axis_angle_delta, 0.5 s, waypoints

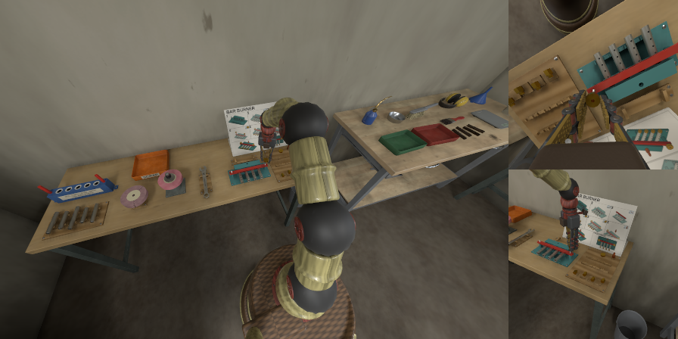R 661 -152 89, 1 -1 -100, 50 87 -1, 27. Camera 48 163 841, 58 -23 -78, -36 -93 0

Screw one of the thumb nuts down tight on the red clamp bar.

position: -0.7 0.7 -0.7; rotation: 0.05 0.12 0.99 5.4; gripper: 1.8
